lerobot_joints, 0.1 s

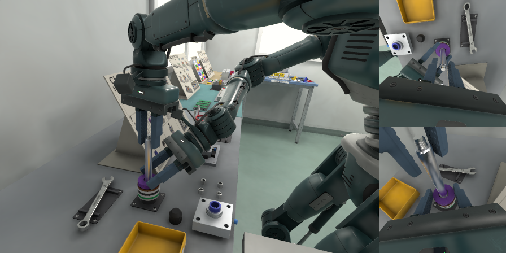R joints 64 -6 -101 68 9 -42 -102, 531 207 849, 68 50 -54, 59 -80 0, 47. L joints 93 37 -103 83 -86 79 115, 532 209 940, 1 1 -100, 94 -34 1, 25. Torso joints 417. Base. Camera 376 608 1143, 16 -92 -37, -98 -20 7
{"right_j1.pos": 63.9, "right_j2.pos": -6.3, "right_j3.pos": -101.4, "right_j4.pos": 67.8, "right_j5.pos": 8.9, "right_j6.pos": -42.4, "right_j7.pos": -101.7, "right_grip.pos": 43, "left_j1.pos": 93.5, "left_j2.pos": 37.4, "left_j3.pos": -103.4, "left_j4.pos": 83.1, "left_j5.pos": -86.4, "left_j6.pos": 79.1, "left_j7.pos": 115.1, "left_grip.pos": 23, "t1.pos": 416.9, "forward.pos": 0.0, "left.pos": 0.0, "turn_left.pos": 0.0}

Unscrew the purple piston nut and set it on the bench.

{"right_j1.pos": 63.9, "right_j2.pos": -6.4, "right_j3.pos": -101.4, "right_j4.pos": 67.7, "right_j5.pos": 9.0, "right_j6.pos": -42.4, "right_j7.pos": -101.7, "right_grip.pos": 34, "left_j1.pos": 93.5, "left_j2.pos": 37.2, "left_j3.pos": -103.4, "left_j4.pos": 82.7, "left_j5.pos": -86.3, "left_j6.pos": 79.2, "left_j7.pos": 137.3, "left_grip.pos": 0, "t1.pos": 416.8, "forward.pos": 0.0, "left.pos": -0.1, "turn_left.pos": 0.0}
